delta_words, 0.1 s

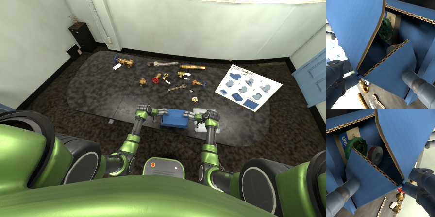R 196 822 402, -74 53 42, -56 -83 7, 55, tips 0 -37 146, 12 36 147, -12 35 147. L 13 822 428, 82 53 21, -56 83 8, 55, tips 0 37 146, 12 -36 146, -12 -35 147. Base. Camera 1696, 0 86 50, 100 0 0

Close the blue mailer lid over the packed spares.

R left 1 down 2 tipaway 0 close 1t500501499i500498500m500500500 L right 1 down 1 tipaway 1 close 1t500499500i500500500m500500500 B500500500
